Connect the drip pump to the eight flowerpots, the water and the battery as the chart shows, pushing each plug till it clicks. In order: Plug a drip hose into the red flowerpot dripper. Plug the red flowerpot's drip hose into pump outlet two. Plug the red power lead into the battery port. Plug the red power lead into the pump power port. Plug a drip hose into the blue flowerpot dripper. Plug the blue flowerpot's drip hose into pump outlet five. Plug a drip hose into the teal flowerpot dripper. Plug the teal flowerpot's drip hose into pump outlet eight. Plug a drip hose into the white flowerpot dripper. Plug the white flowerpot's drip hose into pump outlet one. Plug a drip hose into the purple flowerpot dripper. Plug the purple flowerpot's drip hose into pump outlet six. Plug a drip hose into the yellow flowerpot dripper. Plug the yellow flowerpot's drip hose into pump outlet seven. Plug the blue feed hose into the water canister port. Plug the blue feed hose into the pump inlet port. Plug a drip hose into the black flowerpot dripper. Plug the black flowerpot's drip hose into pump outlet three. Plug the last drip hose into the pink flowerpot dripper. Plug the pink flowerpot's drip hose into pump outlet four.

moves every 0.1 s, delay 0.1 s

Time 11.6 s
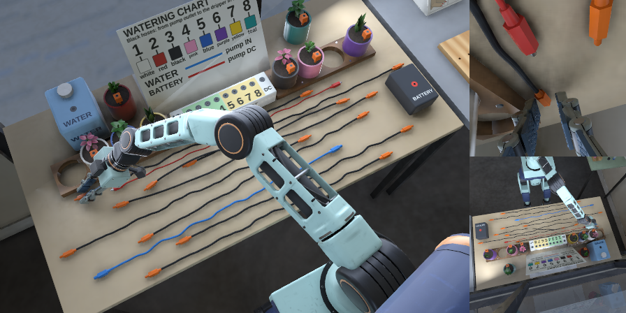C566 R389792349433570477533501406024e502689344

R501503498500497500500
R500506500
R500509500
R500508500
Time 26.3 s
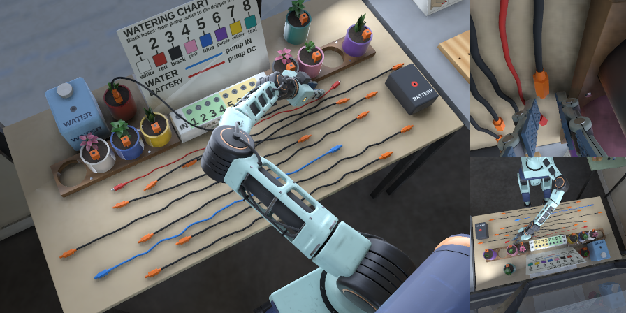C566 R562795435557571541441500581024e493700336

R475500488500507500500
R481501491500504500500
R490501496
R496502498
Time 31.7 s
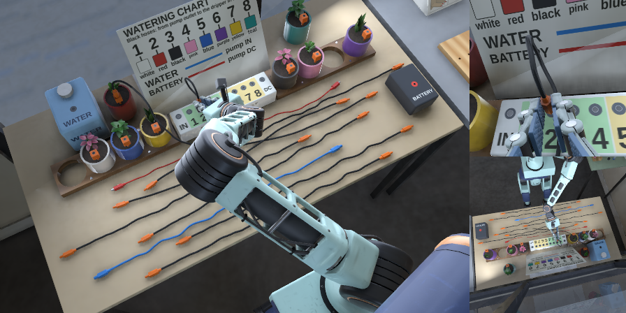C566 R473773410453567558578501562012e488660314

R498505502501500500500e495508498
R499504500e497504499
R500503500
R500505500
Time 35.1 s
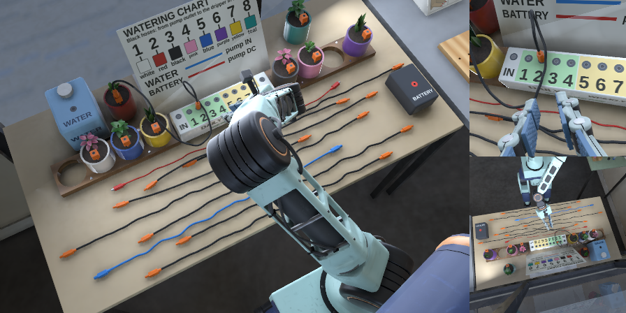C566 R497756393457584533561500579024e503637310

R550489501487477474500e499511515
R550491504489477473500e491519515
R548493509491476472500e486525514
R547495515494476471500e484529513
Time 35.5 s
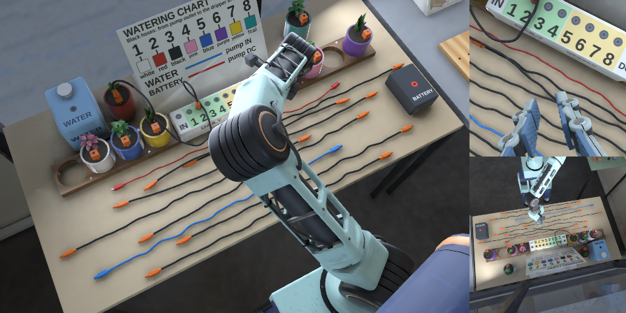C566 R517752393483598506531499595024e502642316

R542499523497476471500e482532511
R537502530499476471500e480537510
R530506537502476471500e478542507
R524509542505476472500e477545503
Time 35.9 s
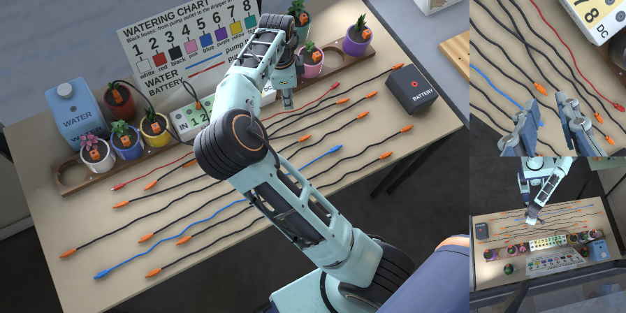C566 R536751402524597501496500600024e495655321

R522516542508476472500
R524522540510477474500
R526530534508482481500
R528537529506488487500
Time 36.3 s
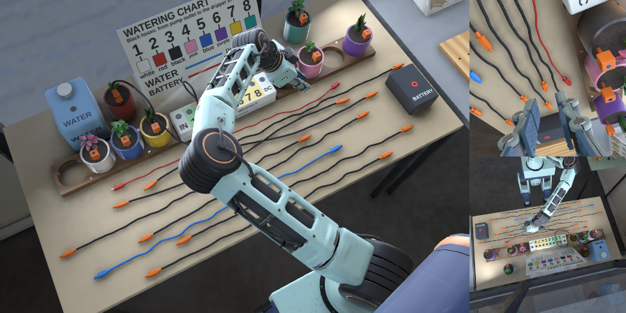C566 R546757419556579523462500593024e486675321

R524536522504494494500
R516528513502497498500
R509516506
hold
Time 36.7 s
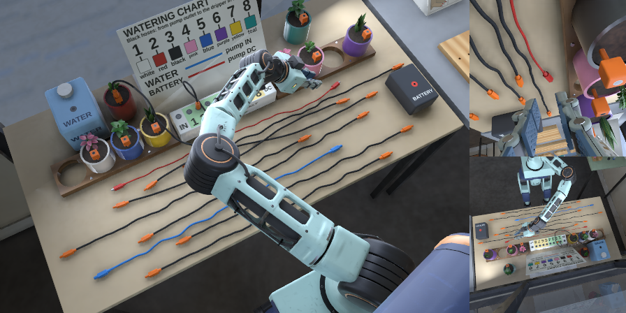C566 R556771428562571533453501588024e487689327

hold
hold
hold
R511510505500497500500
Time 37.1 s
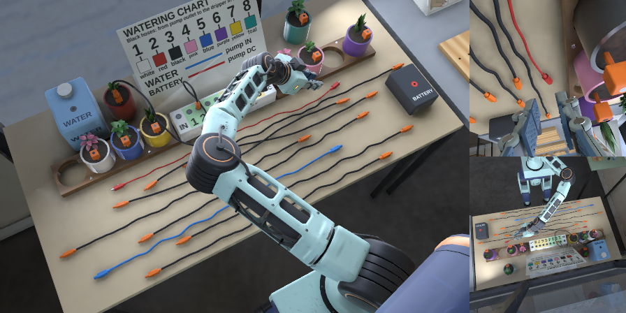C566 R557772429562571534452500588024e487689328

R522519511500494500500
R528523513500493500500
R526521512500492500500
R526521512500492500500
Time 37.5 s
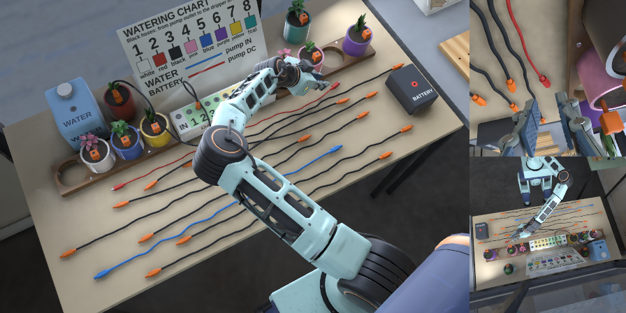C566 R564779432559571538446500584024e491690333

R525521512501492501500
R519522510501492501500
R512521508500493500500
R506518505
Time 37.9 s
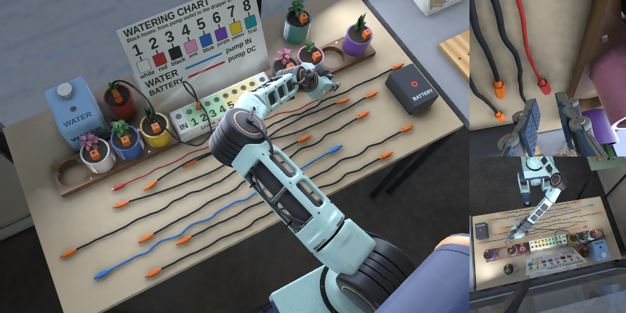C566 R575789437554571545437499577024e500690342

R502514501500498500500
R500510500
R500506500
hold
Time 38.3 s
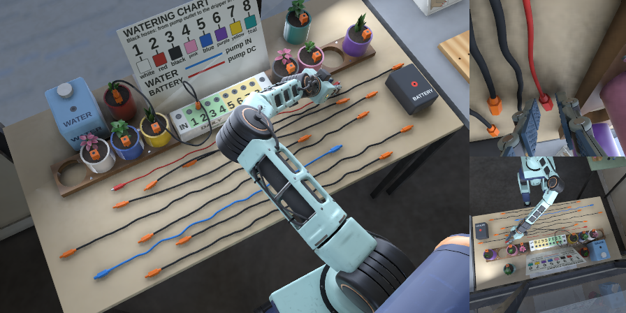C566 R576795439553571547433500575024e503693345

hold
R500502500500500500490
R500502500500500500490
R500502500499500501490
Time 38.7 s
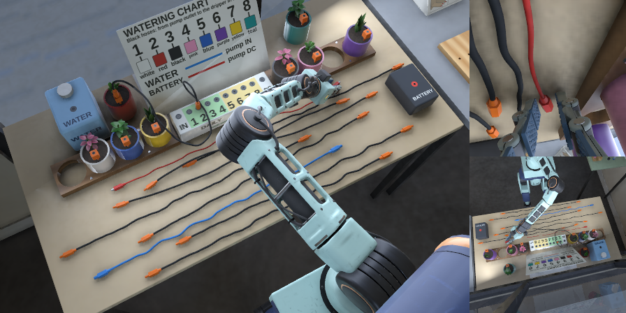C566 R576795439553570548433499575022e503694345

R500502500499500501491
R500502499500500500493
R500502499500500500493
R500502499500500500493
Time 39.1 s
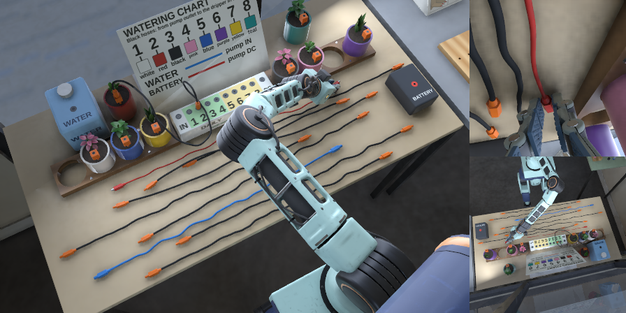C566 R576795439552571548433499574014e503693345

hold
hold
hold
R501490500
R503478501
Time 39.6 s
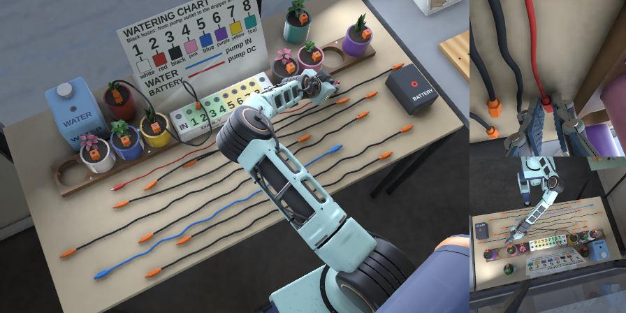C566 R576795439552570548433499574013e503694345

R514464507
R528460513499501500500
R542465521
R550473525
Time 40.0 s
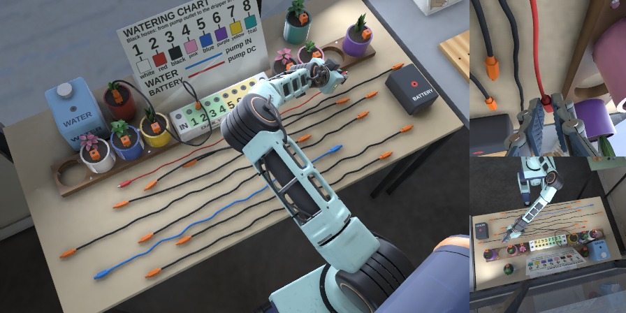C566 R582782441553571547433500575013e507682347

R554481527
R554487527
R558487524
R557488516501501501500
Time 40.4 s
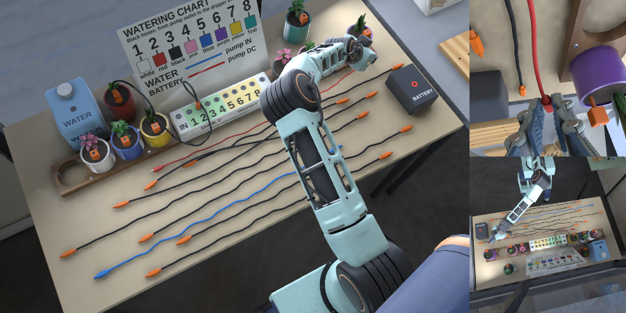C566 R605773453553571546434500575013e527678357

R550488496500507502500
R542489477498515504500
R527490468495526509500
R514492468493535513500
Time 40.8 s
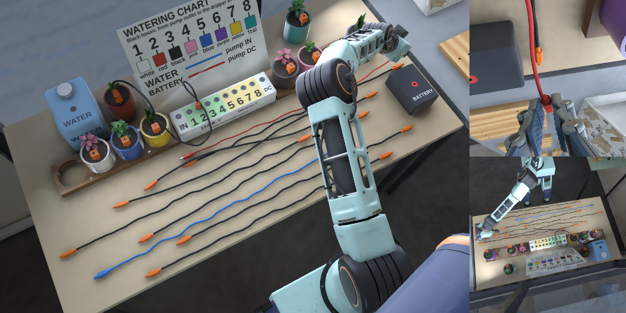C566 R628768452555574539443499582013e542676361

R506495468493538517500
R504496469495538520500
R503496471498538523500
R501499475501537523500
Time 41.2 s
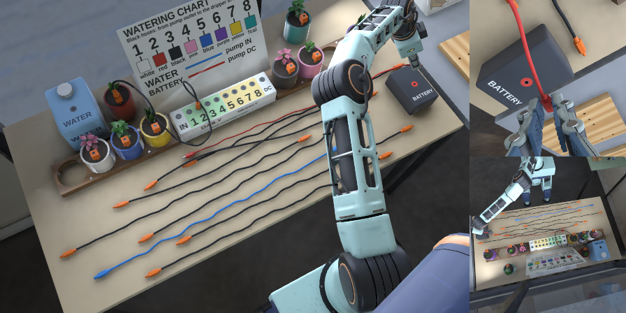C566 R632765438546588504494499600013e554681363

R499500478505537524500e544499497
R498501480509537524500e535490495
R499502485512536523500
R500504489515536522500
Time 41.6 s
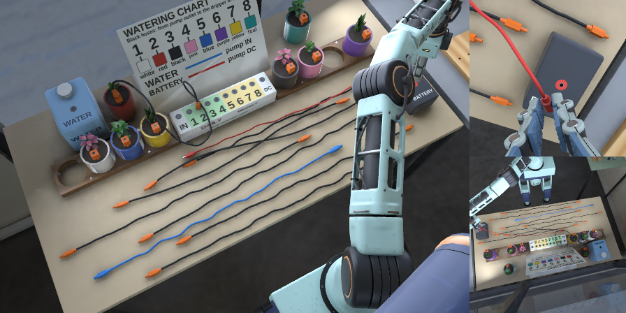C566 R633764428512599495547499588013e572679363

R502505494519535519500
R503506498521535516500
R502506499523534514500e503467486
R502507498525533511500e502467485
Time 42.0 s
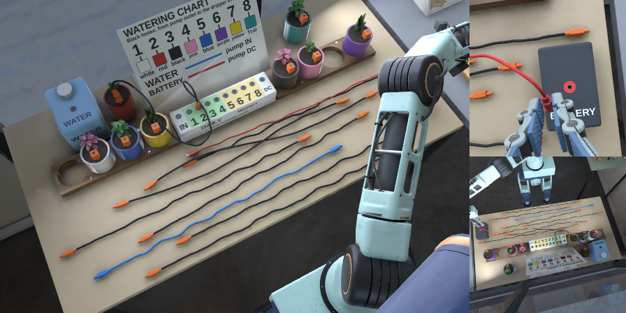C566 R633767425486596524586500551013e579666357

R501508495524530506500e503468484
R498508492520525503500e511471481
R496508490516521502500e517477481
R493509487513517501500e511486487
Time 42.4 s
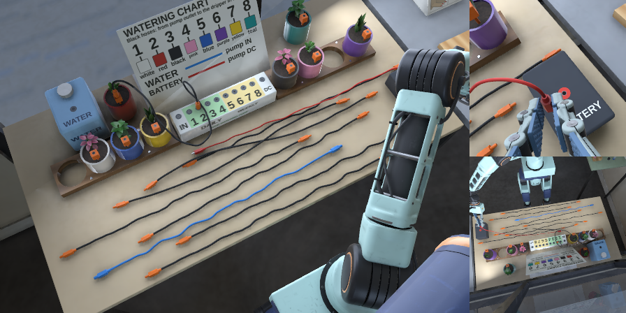C566 R633770424495580560600500509013e582653350

R492507487509511500500e501495497
R496504493e497500501
R500501499500501500500e499500501
hold
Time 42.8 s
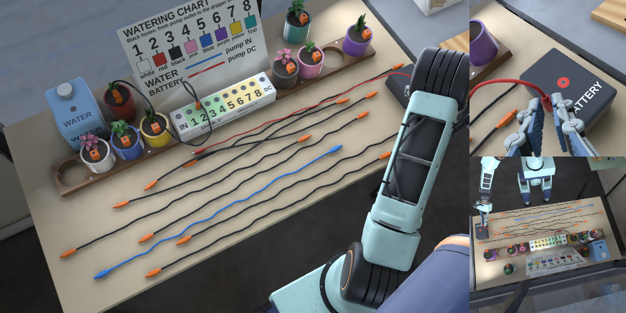C566 R630773419506570571600500491013e584649347

hold
hold
hold
hold
R513501509
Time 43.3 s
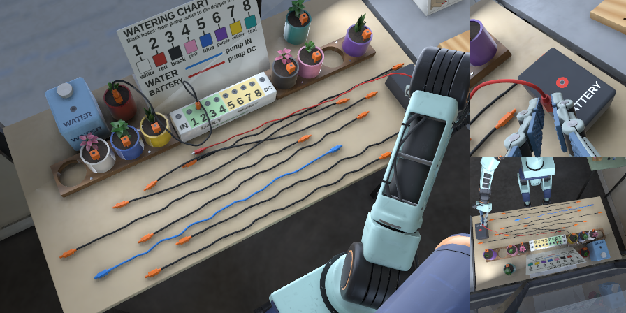C566 R631773419506571570600501491013e584649347

R524503518501500499500
R520504522
R508502520
R501500513
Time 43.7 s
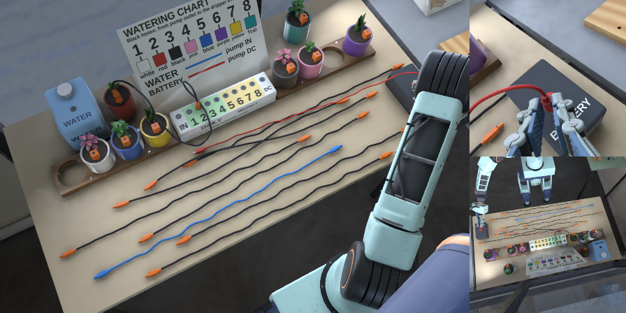C566 R638774425506571570600500491013e588654349

R499500507
R500502502
R500502501
R500503501
